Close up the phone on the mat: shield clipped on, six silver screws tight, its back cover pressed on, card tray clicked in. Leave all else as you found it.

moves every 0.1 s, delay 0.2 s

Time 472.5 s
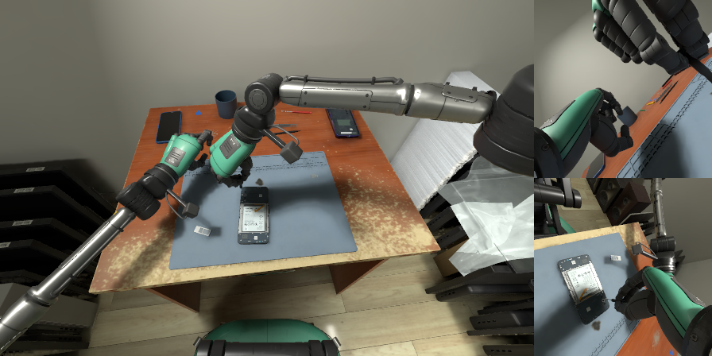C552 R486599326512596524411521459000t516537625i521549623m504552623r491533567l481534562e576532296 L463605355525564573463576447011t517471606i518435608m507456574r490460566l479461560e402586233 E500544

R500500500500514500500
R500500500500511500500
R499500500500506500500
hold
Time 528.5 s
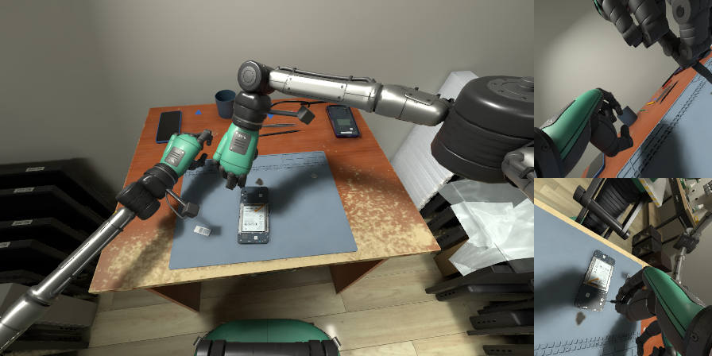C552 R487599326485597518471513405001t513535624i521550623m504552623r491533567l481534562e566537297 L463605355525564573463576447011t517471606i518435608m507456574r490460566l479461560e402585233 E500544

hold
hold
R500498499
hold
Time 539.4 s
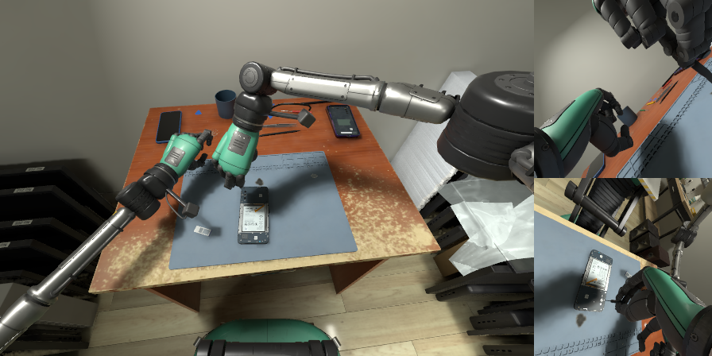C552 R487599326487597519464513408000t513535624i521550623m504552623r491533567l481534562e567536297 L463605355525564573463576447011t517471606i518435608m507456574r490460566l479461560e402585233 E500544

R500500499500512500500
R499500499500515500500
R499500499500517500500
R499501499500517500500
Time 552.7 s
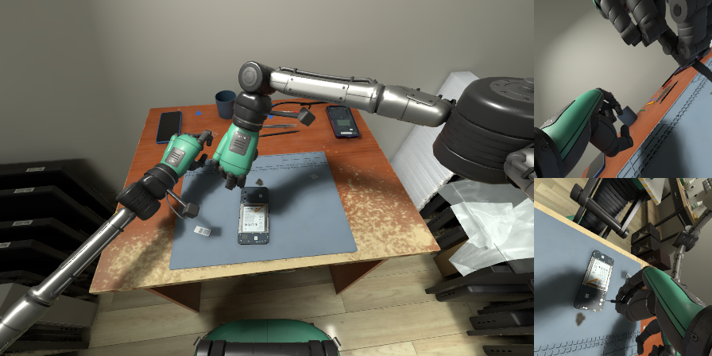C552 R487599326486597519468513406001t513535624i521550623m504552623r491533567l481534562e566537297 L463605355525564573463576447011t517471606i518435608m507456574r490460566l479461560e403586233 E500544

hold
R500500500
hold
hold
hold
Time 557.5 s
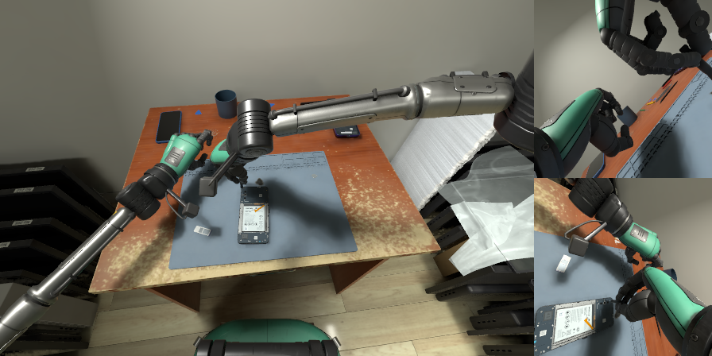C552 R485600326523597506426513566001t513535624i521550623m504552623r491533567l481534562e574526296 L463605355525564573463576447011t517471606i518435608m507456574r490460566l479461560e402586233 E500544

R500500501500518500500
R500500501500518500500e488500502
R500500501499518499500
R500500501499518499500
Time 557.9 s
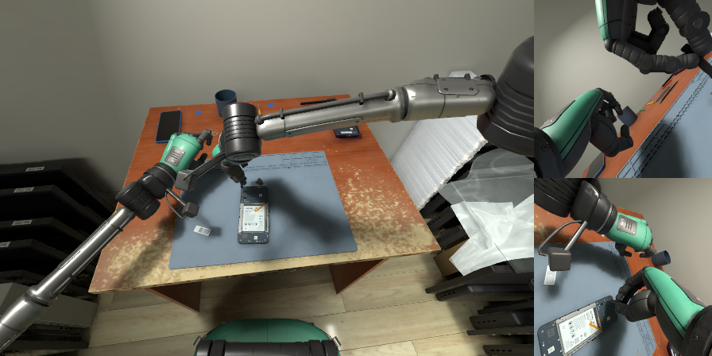C552 R486599326523597501443513581001t513535624i521550623m504552623r491533567l481534562e570526297 L463605354525564573463576447011t517471606i518435608m507456574r490460566l479461560e402585233 E500544

R500501501500518500500
R500500500500515500500
R500500500500512500500
R500500500500507500500
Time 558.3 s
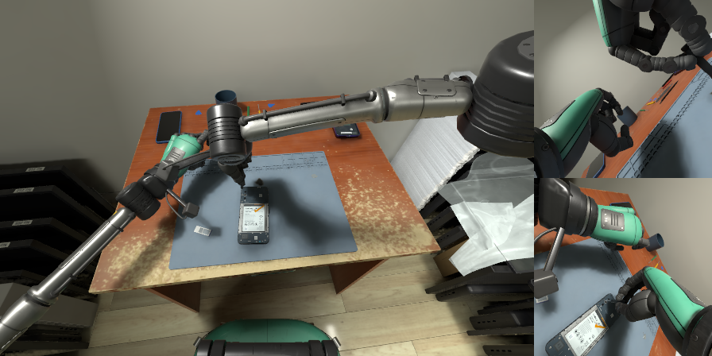C552 R485600327523597494465514593001t513535624i521550623m504552623r491533567l481534562e565528298 L463605355525564573463576447011t517471606i518435608m507456574r490460566l479461560e402586233 E500544

hold
hold
hold
R500500500500504500500
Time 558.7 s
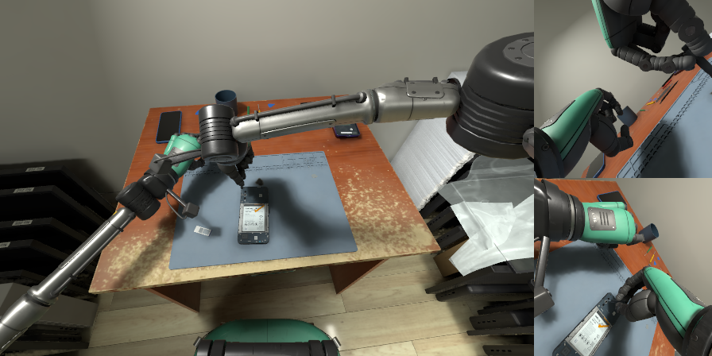C552 R486600327522597492473514595001t513535624i521550623m504552623r491533567l481534562e564528298 L463605355525564573463576447011t517471606i518435608m507456574r490460566l479461560e402586233 E500544

R500500501500509500500
R500501501500514500500e489500501
R500501501500517500500
R501500501500519500500
R501500500500520500500
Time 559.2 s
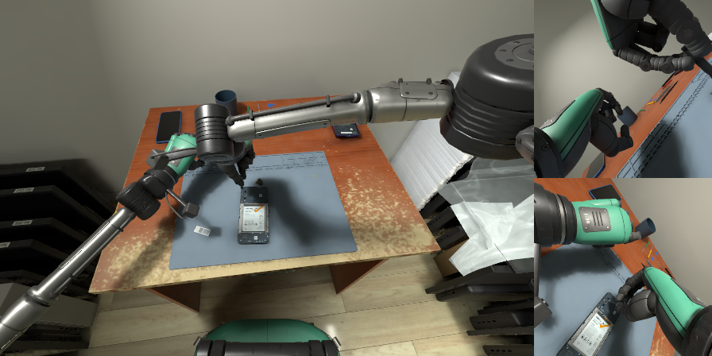C552 R486600327521597489490514599001t513535624i521550623m504552623r491533567l481534562e561528298 L463605355525564573463576447011t517471606i518435608m507456574r490460566l479461560e402586233 E500544

R501500501500520499500
R500500500500519499500
R500500501500519500500
R500500500500519500500e488503499
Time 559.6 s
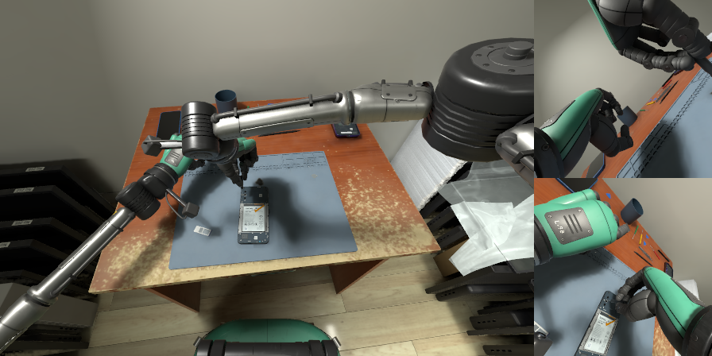C552 R486599327518597484514514598001t513535624i521550623m504552623r491533567l481534562e556530298 L463605355525564573463576447011t517471606i518435608m507456574r490460566l479461560e402585233 E500544

R501501500500519500500
R501500500500519500500
R501501501499519500500
R501500501499519500500
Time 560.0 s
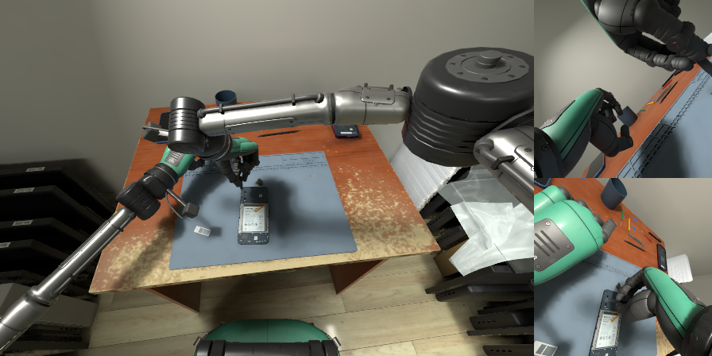C552 R486600327512597480542513590001t513535624i521550623m504552623r491533567l481534562e551532298 L463605355525564573463576447011t517471606i518435608m507456574r490460566l479461560e403586233 E500544

R501500500500519500500
R501500500500519499500
R501501500500519499500
R501501500500519500500
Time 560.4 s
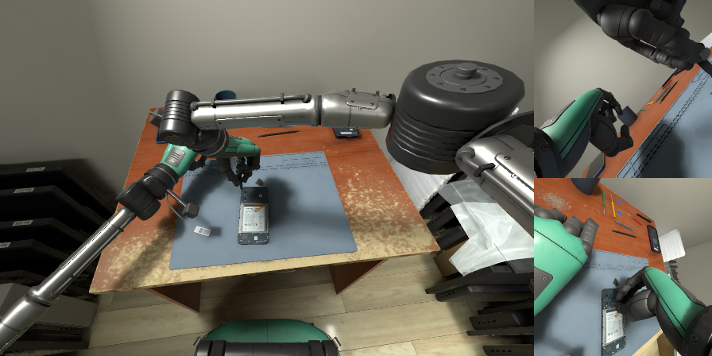C552 R486600327507597477562514577001t513535624i521550623m504552623r491533567l481534562e547535298 L463605355525564573463576447011t517471606i518435608m507456574r490460566l479461560e403586233 E500544

R502500500500518500500
R502500500500518500500
R501501500500519500500
R501501500500519500500
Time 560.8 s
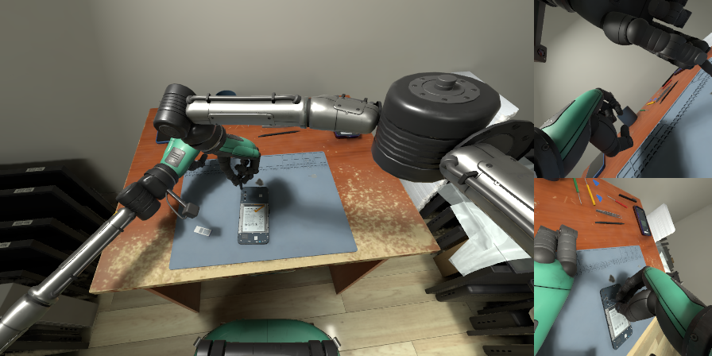C552 R486600328501597476580514559001t513535624i521550623m504552623r491533567l481534562e544537297 L463605355525564573463576447011t517471606i518435608m507456574r490460566l479461560e403586233 E500544

R501500500500516500500
R501500499500512500500
R500500500500507500500
hold
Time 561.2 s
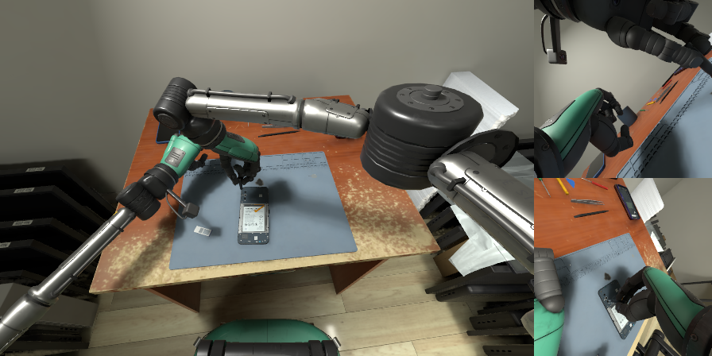C552 R486600327495597477592514538001t513535624i521550623m504552623r491533567l481534562e542539296 L463605355525564573463576447011t517471606i518435608m507456574r490460566l479461560e403586233 E500544

hold
hold
R501499500500501500500
R501498501
R501497501500498500500
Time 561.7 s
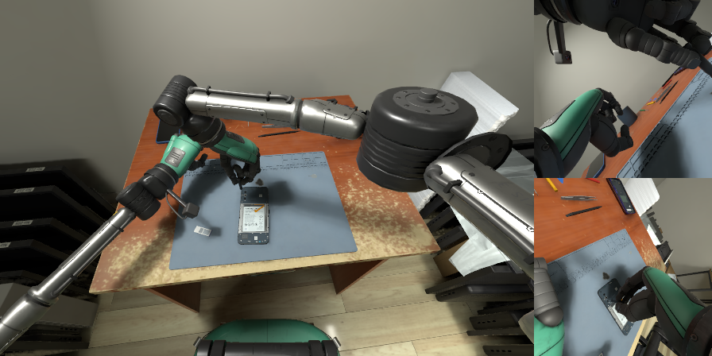C552 R486600328494597477593514534001t513535624i521550623m504552623r491533567l481534562e542540296 L463605355525564573463576447011t517471606i518435608m507456574r490460566l479461560e403586233 E500544

R500497501500492500500
R499498500500481500500
R497498500500469500500
R497499499500456500500e518486505
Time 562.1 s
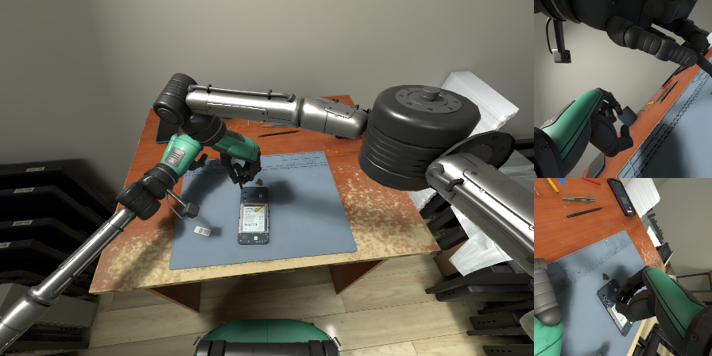C552 R486599328497597476589514544001t513535624i521550623m504552623r491533567l481534562e543539296 L463605355525564573463576447011t517471606i518435608m507456574r490460566l479461560e403586233 E500544

R497499499501447501500
R497499498501443501500
R497499498500442500500e533485503
R498500497500441500500
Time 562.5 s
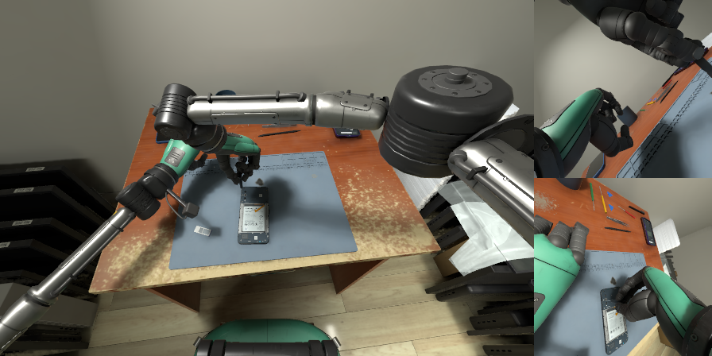C552 R486598328510597478550514586001t513535624i521550623m504552623r491533567l481534562e552533298 L463605355525564573463576447011t517471606i518435608m507456574r490460566l479461560e402586233 E500544

R499500496500441500500e539488499
R500500496500441501500e540490496
R500499496500441501500e539492494
R501500496500441501500e536495493
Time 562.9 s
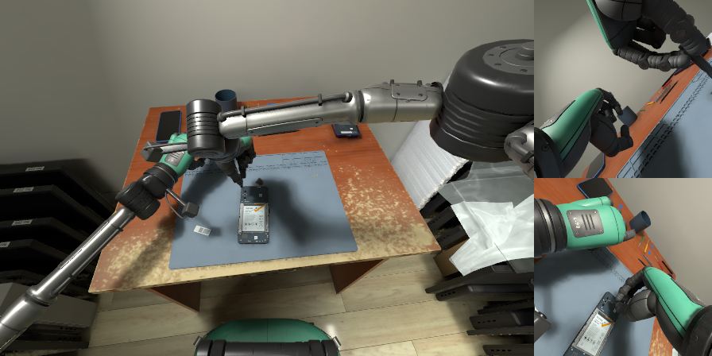C553 R485598326524597492472514595001t513535624i521550623m504552623r491533567l481534562e566528298 L463605354525564573463576447011t517471606i518435608m507456574r490460566l479461560e402585233 E500544

R501500496500442501500e531497493
R502499498500446501500e522493494
R502499499500450501500
R502499500500453501500
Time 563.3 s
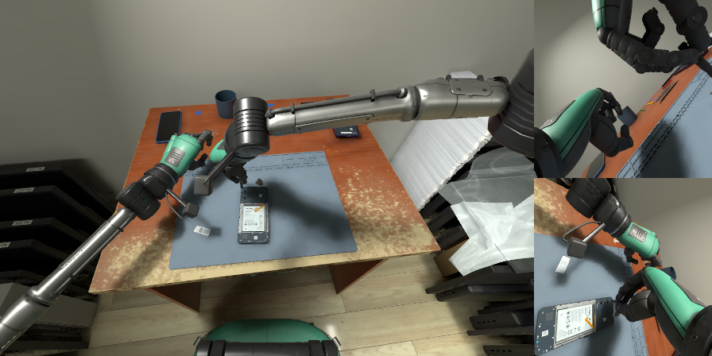C552 R485599325521597512412514544001t513535624i521550623m504552623r491533567l481534562e578526295 L463605355525564573463576447011t517471606i518435608m507456574r490460566l479461560e402586233 E500544

R502500500499454501500
R502500500499454501500
R503500500500451500500
R504500500500446500500
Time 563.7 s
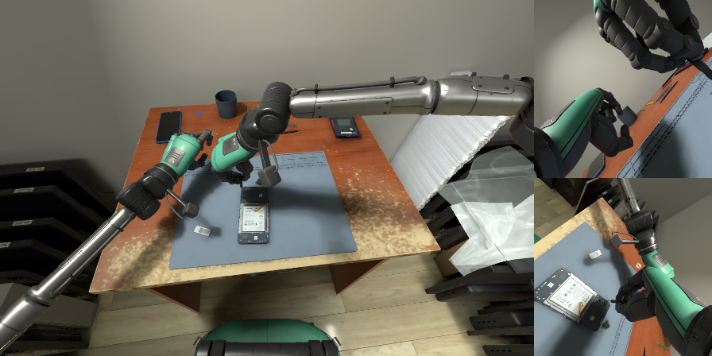C552 R486599325509597522403514481001t513535624i521550623m504552623r491533567l481534562e580530295 L463605355525564573463576447011t517471606i518435608m507456574r490460566l479461560e402586233 E500544

R503500500500443500500
R503500501500442500500e465509507
R502500501500448500500
R502500502500457500500
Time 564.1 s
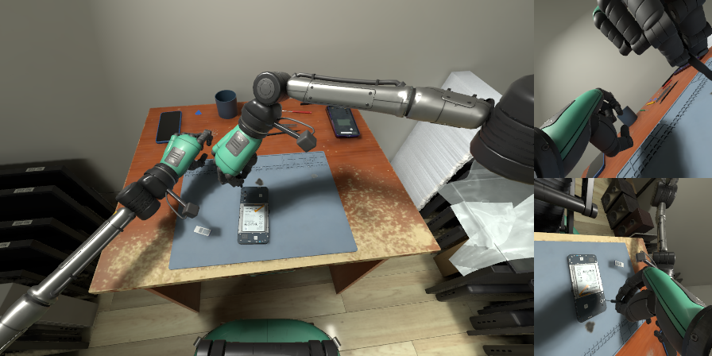C552 R487599325492597522441513421001t513535624i521550623m504552623r491533567l481534562e571537296 L463605355525564573463576447011t517471606i518435608m507456574r490460566l479461560e402586233 E500544

R501500501500475500500
R500501501501493499500
R500501500501504499500
R500501499500507499500
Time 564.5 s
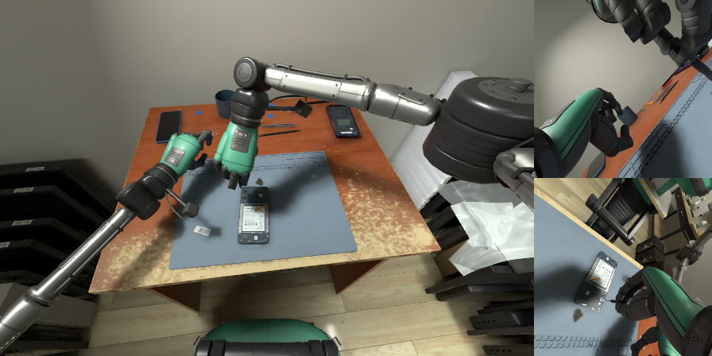C552 R487599326482597516485513402001t513535624i521550623m504552623r491533567l481534562e563538297 L463605354525564573463576447011t517471606i518435608m507456574r490460566l479461560e402585233 E500544

R500501499500507500500
R500501500500507500500e506497500
hold
R500499500500502500500
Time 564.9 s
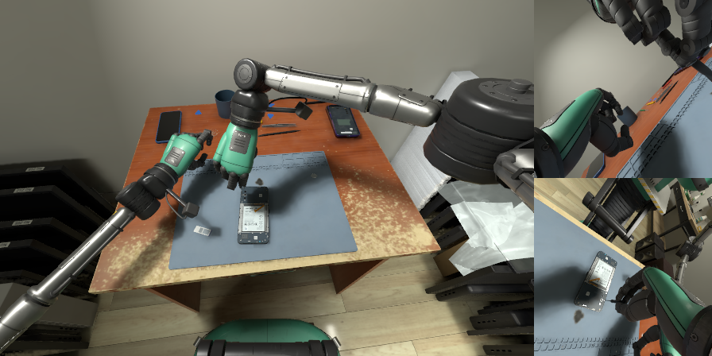C552 R487599326484597517477513404001t513535624i521550623m504552623r491533567l481534562e564538297 L462605355525564573463576447011t517471606i518435608m507456574r490460566l479461560e402585233 E500544

hold
hold
hold
hold
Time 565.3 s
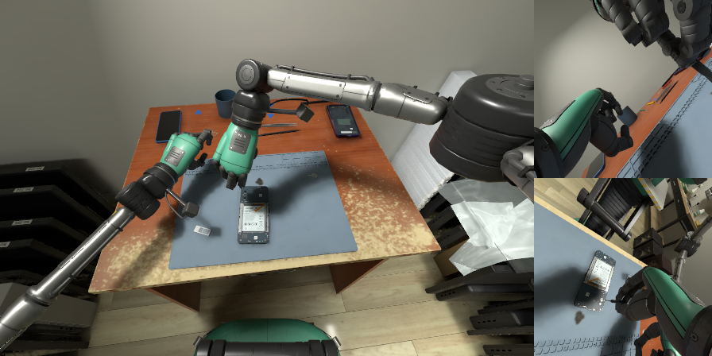C553 R487599326484597518474513404001t513535624i521550623m504552623r491533567l481534562e565537297 L463604354525564573463576447011t517471606i518435608m507456574r490460566l479461560e402585233 E500544

hold
R500501500
hold
R500501500
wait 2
R500501500
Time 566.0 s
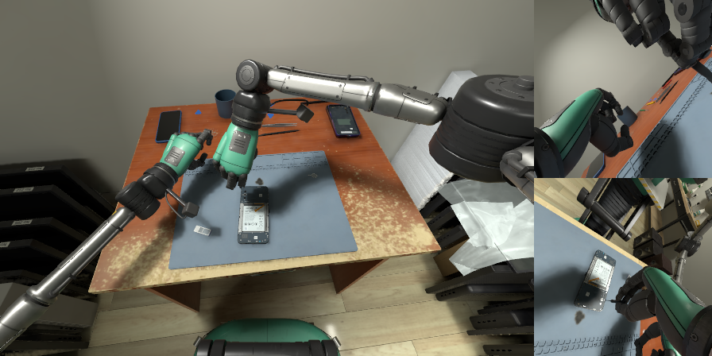C553 R487599326484597518474513404001t513535624i521550623m504552623r491533567l481534562e565537297 L463605354525564573463576447011t517471606i518435608m507456574r490460566l479461560e402585233 E500544

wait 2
R501501500500501500500
R500501500500504500500
R500501499500508500500
R499500499500512500500
R500500499500515500500
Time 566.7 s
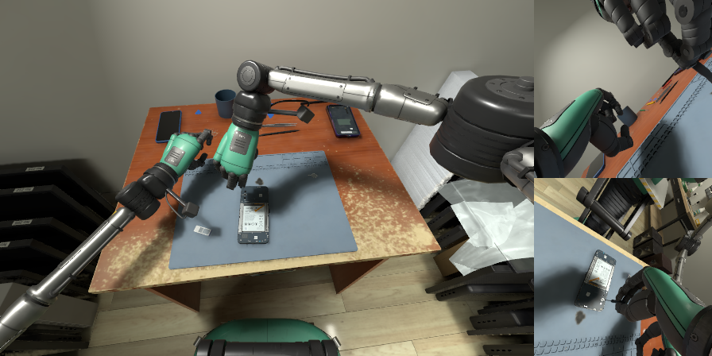C553 R487600326485597518471513405001t513535624i521550623m504552623r491533567l481534562e566537297 L463605354525564573463576447011t517471606i518435608m507456574r490460566l479461560e402585233 E500544

R499500499500517500500
R499500499500517500500
R499500500500517500500
R499500499500517500500e511496498
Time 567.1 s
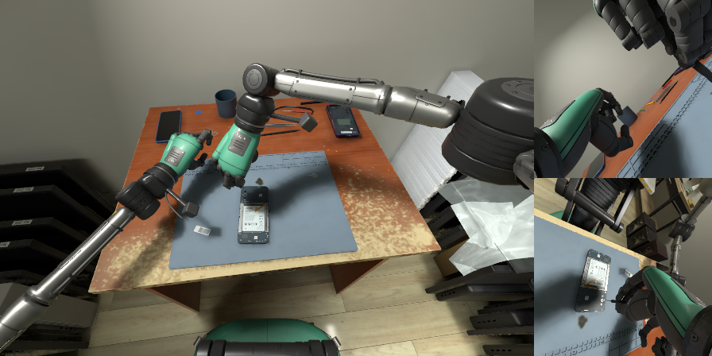C553 R487599326489597521452514413001t513535624i521550623m504552623r491533567l481534562e571538296 L463605354525564573463576447011t517471606i518435608m507456574r490460566l479461560e402585233 E500544

R500500499500517500500
R499500499500516500500
R499501500500516500500
R499500500500516500500
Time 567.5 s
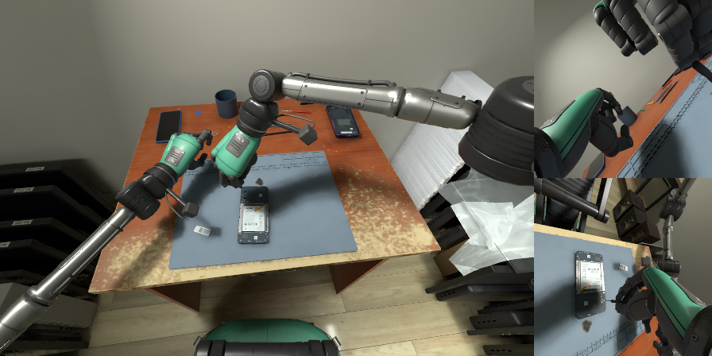C552 R486599325495597523433514427001t513535624i521550623m504552623r491533567l481534562e575536295 L463605354525564573463576447011t517471606i518435608m507456574r490460566l479461560e402585233 E500544

R500500500500517501500
R499500500500517501500e508493498
R499500500500517500500
R499500500500516500500
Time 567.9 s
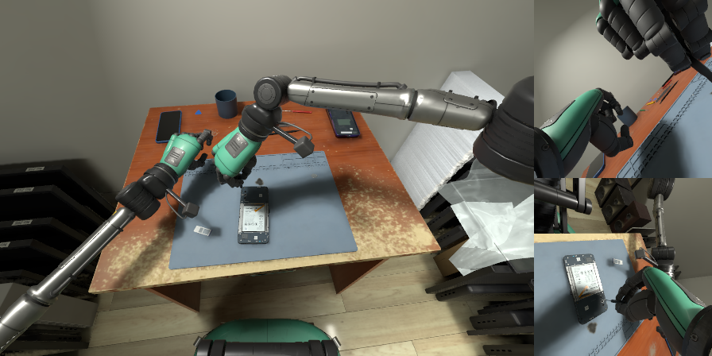C552 R486600325500597524416513447001t513535624i521550623m504552623r491533567l481534562e578535295 L463605355525564573463576447011t517471606i518435608m507456574r490460566l479461560e402585233 E500544

R499501500500514500500
R499500500500511500500
R500500500500506500500
hold
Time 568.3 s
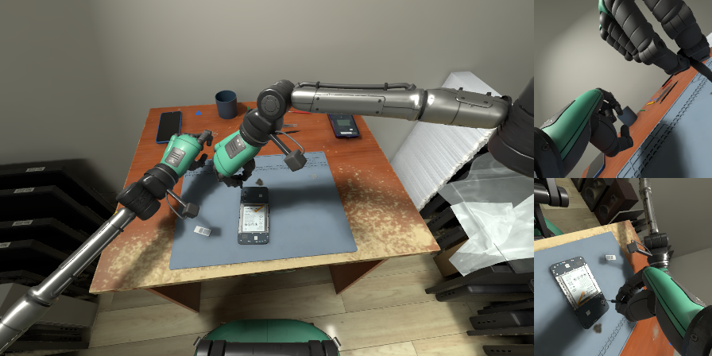C552 R486600326505597523407513465001t513535624i521550623m504552623r491533567l481534562e580533295 L463605355525564573463576447011t517471606i518435608m507456574r490460566l479461560e403586233 E500544

hold
hold
R500500500500504500500
R500500500500509500500
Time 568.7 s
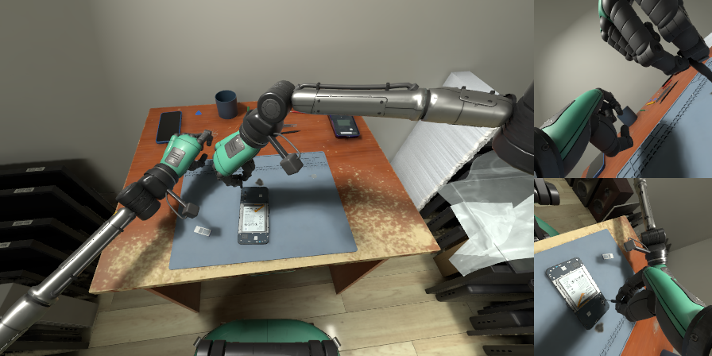C552 R486600326506597523407513466001t513535624i521550623m504552623r491533567l481534562e580533294 L463605355525564573463576447011t517471606i518435608m507456574r490460566l479461560e403586233 E500544

R499500500500514500500
R499500500500517500500e502490500
R499500500500518500500
R499500500500518500500
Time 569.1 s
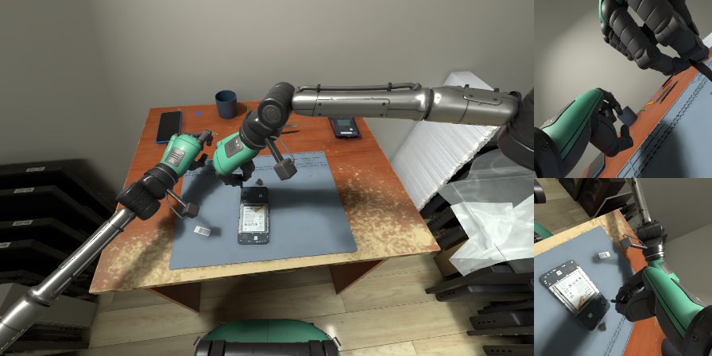C552 R486600326510597522402513483001t513535624i521550623m504552623r491533567l481534562e581530294 L463605355525564573463576447011t517471606i518435608m507456574r490460566l479461560e403586233 E500544

R499500500500518500500
R499500500500519500500
R499500500500519500500e497492501
R499500501500519500500
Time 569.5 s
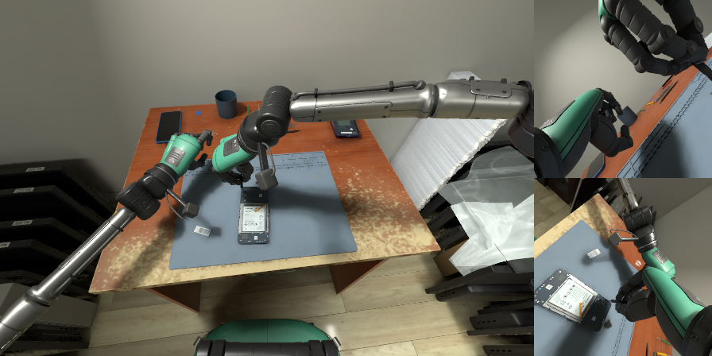C552 R486600325515597518402514511001t513535624i521550623m504552623r491533567l481534562e580527295 L463605355525564573463576447011t517471606i518435608m507456574r490460566l479461560e402586233 E500544

R498500501500518500500
R499500501500518500500
R499500500500518500500
R500500500500519500500
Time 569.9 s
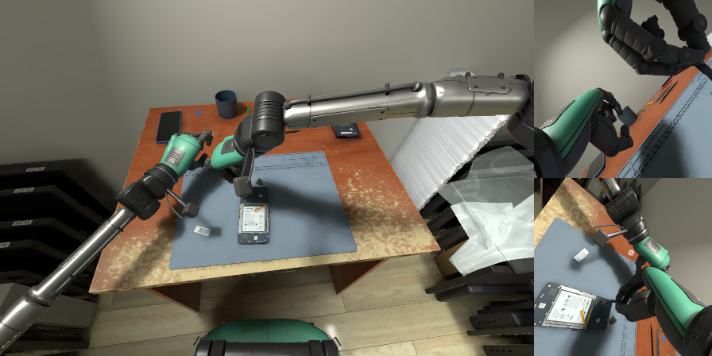C552 R486600326519597514407513533001t513535624i521550623m504552623r491533567l481534562e578526295 L463605355525564573463576447011t517471606i518435608m507456574r490460566l479461560e402586233 E500544

R499500500500519500500
R499500501500518500500e492499502
R499500501500518500500
R500500501500519500500
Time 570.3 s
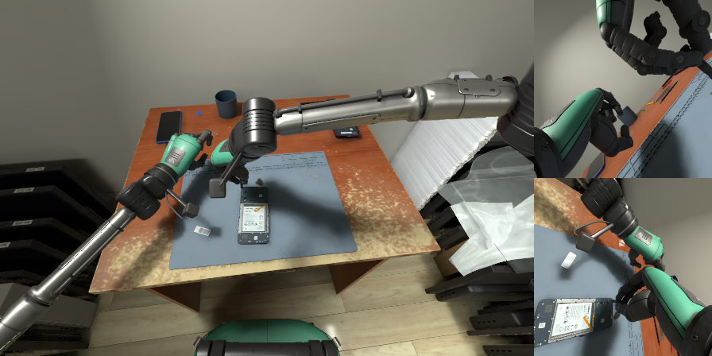C552 R485600326522597509418513556001t513535624i521550623m504552623r491533567l481534562e576526296 L463605355525564573463576447011t517471606i518435608m507456574r490460566l479461560e402585233 E500544

R500501501500519500500
R500500501500518500500
R500500501500518500500
R500500501500518500500e487499503
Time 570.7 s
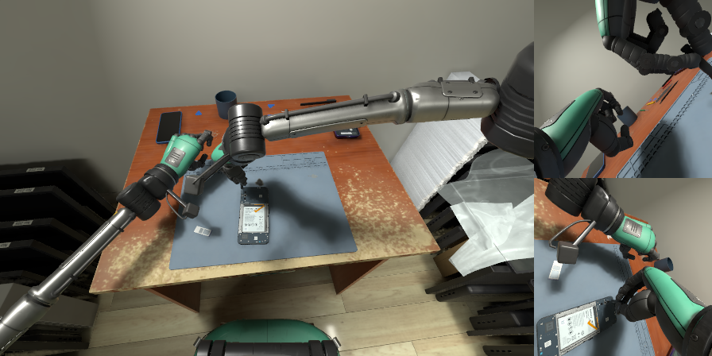C552 R486600326523597503435513575001t513535624i521550623m504552623r491533567l481534562e572527297 L463605355525564573463576447011t517471606i518435608m507456574r490460566l479461560e403586233 E500544

R500501501500518500500
R500500501500518499500
R500500501499515499500
R500500500499512500500
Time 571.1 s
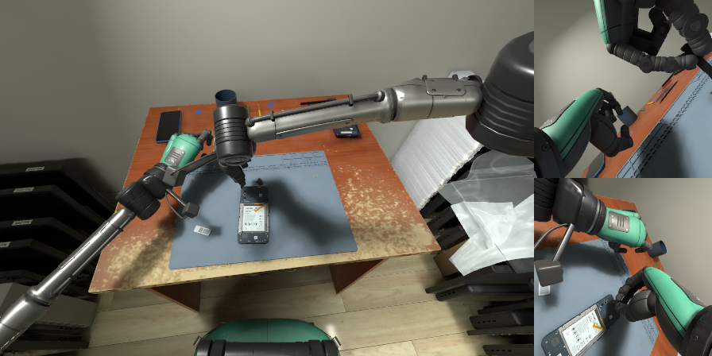C552 R486600326523597497456513589001t513535624i521550623m504552623r491533567l481534562e568527298 L463605355525564573463576447011t517471606i518435608m507456574r490460566l479461560e402585233 E500544

R500500500500507500500
hold
hold
hold
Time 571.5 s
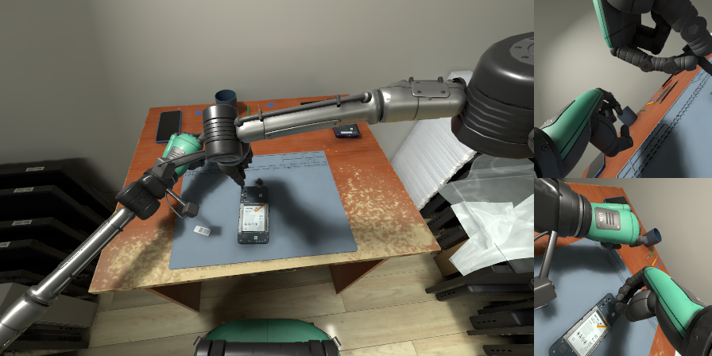C552 R485600326523597494467514593001t513535624i521550623m504552623r491533567l481534562e565528298 L463605354525564573463576447011t517471606i518435608m507456574r490460566l479461560e402585233 E500544

R500498500500501500500
R500497500
R500497500500497500500
R500497500500492500500
R500498499500482500500
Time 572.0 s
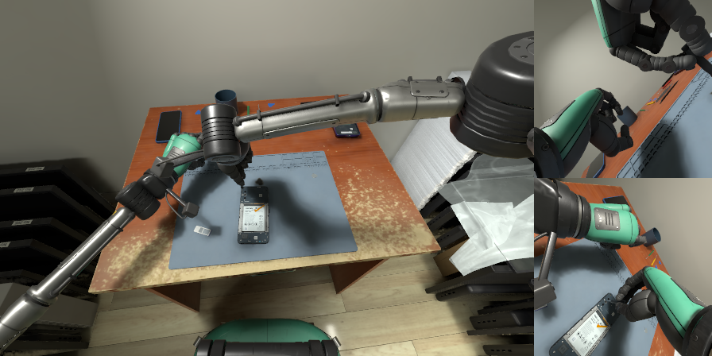C552 R485599326523597494467514594001t513535624i521550623m504552623r491533567l481534562e565527298 L463605354525564573463576447011t517471606i518435608m507456574r490460566l479461560e402585233 E500544

R499498498500473500500e516494497
R500499497500462500500
R501499497500453500500
R502501496500448500500e526497494
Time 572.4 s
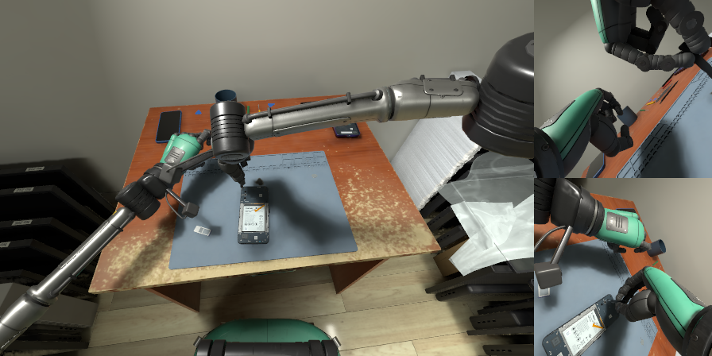C552 R485598326525597501442514580001t513535624i521550623m504552623r491533567l481534562e571526297 L463605355525564573463576447011t517471606i518435608m507456574r490460566l479461560e403585233 E500544

R503500497500448501500e522497494
R502500498500451501500
R502499499500453501500
R502500499500453501500
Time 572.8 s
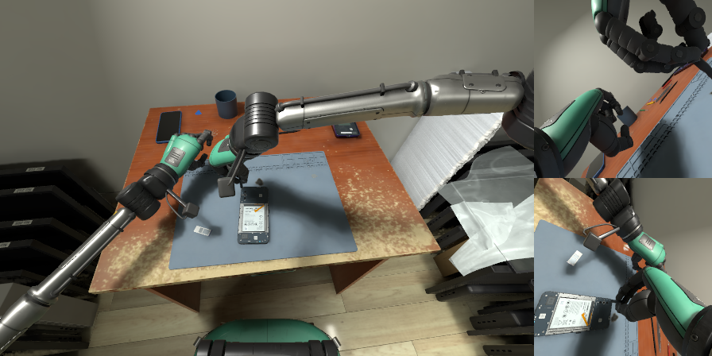C552 R486599325519597516404514524001t513535624i521550623m504552623r491533567l481534562e579525295 L462605355525564573463576446011t517471606i518435608m507456574r490460566l479461560e402585233 E500544

R503500500500453501500
R504501500500451500500
R503500500500449500500e482516504
R503500500500448500500
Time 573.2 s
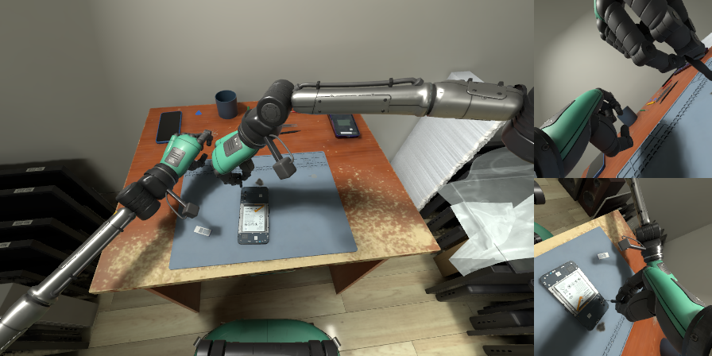C552 R486599326504597524409514462001t513535624i521550623m504552623r491533567l481534562e579533295 L463605355525564573463576447011t517471606i518435608m507456574r490460566l479461560e403586233 E500544

R502500501500447500500
R502500501500451500500e466504506
R502500501500459500500
R501500502501474500500
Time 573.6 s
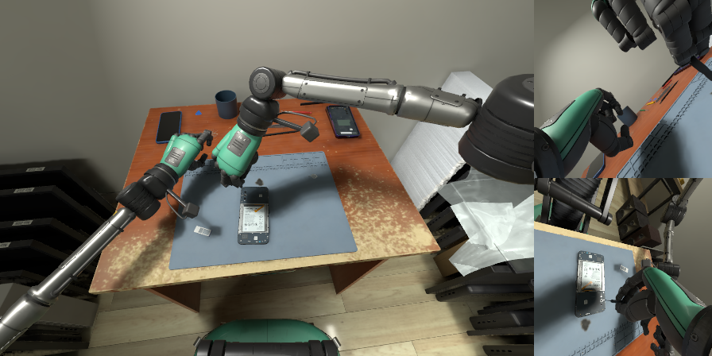C552 R487599326487597521456513411001t513535624i521550623m504552623r491533567l481534562e568537297 L463605355525564573463576447011t517471606i518435608m507456574r490460566l479461560e402586233 E500544

R500501501500490500500
R500501500500502499500
R500501499500507499500
R500501499501508499500
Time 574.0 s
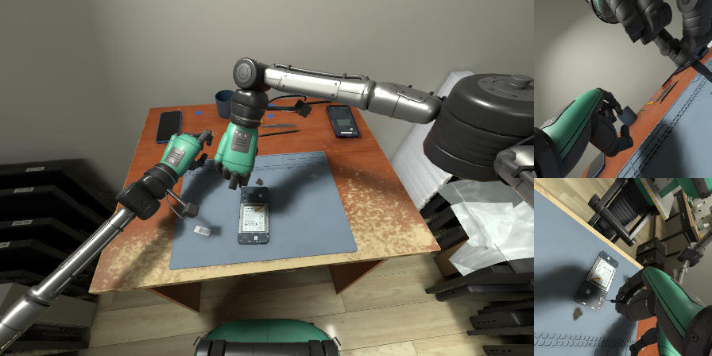C552 R487599326481597516485513402001t513535624i521550623m504552623r491533567l481534562e563537297 L463605355525564573463576447011t517471606i518435608m507456574r490460566l479461560e403586233 E500544

R500500500501507500500
R500500500500505500500
hold
hold
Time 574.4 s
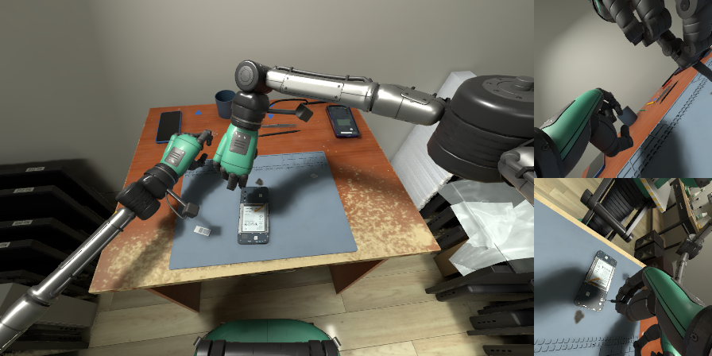C552 R487599326484597518475514404001t513535624i521550623m504552623r491533567l481534562e565537297 L463605355525564573463576447011t517471606i518435608m507456574r490460566l479461560e402585233 E500544

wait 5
R500500500
hold
hold
hold
R500499500
